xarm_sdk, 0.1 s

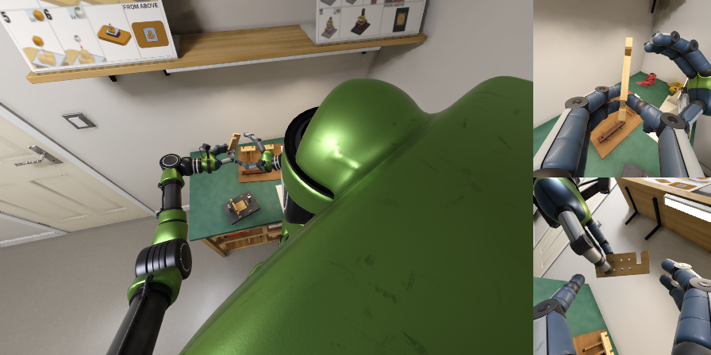R 453 -406 1216, 98 13 11, 0 -65 76, 106, tips 0 -62 145, 12 61 147, -12 61 147. L 503 -379 1201, -4 -97 -23, -100 4 3, 3, tips 0 12 145, 12 -8 146, -12 -8 146. Base. Head -54 57. Camera 75 -59 1786, 32 -43 -84, -81 -59 0
right.set_servo_cartesian([453.5, -406.1, 1215.6, 81.6, -39.6, 103.1])
right.set_gripper_position(716)
right.move_thumb(0.0, -62.1, 145.3)
right.move_index(11.5, 61.4, 146.6)
right.move_middle(-11.5, 60.9, 146.8)
left.set_servo_cartesian([502.6, -378.6, 1200.6, 172.8, -76.7, -85.2])
left.set_gripper_position(20)
left.move_thumb(0.0, 12.2, 144.7)
left.move_index(11.5, -8.0, 146.4)
left.move_middle(-11.5, -7.7, 146.1)
base.move(0.0, 0.0, 0.0)
head.move(-53.6, 57.4)

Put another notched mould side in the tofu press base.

right.set_servo_cartesian([453.6, -406.0, 1215.5, 81.6, -39.6, 103.1])
right.set_gripper_position(722)
right.move_thumb(0.0, -62.9, 145.3)
right.move_index(11.5, 61.9, 146.5)
right.move_middle(-11.5, 61.3, 146.7)
left.set_servo_cartesian([502.7, -378.5, 1200.8, 172.9, -76.7, -85.2])
left.set_gripper_position(0)
left.move_thumb(0.0, 2.2, 140.6)
left.move_index(11.5, 1.9, 141.5)
left.move_middle(-11.5, 0.9, 142.5)
base.move(0.1, 0.0, 0.0)
